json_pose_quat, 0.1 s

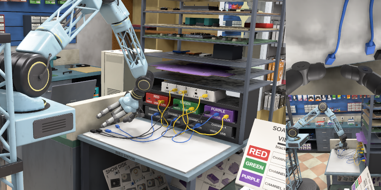R 692 227 50, -4 54 -84, -98 12 13, 22, tips 0 -24 158, 30 124 157, 0 21 160, -30 124 157. Base. Camera -443 -998 579, 71 67 -23, 69 -72 3
{"arm": {"position": [0.692, 0.227, 0.050], "rotation": [0.165, -0.622, 0.731, 0.227], "gripper": 0.022, "thumb": [0.000, -0.024, 0.158], "index": [0.030, 0.124, 0.157], "middle": [0.000, 0.021, 0.160], "ring": [-0.030, 0.124, 0.157]}, "base": [0.000, 0.000, 0.000]}

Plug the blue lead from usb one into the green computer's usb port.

{"arm": {"position": [0.689, 0.231, 0.036], "rotation": [0.164, -0.625, 0.728, 0.228], "gripper": 0.023, "index": [0.030, 0.124, 0.158], "ring": [-0.030, 0.125, 0.156]}}
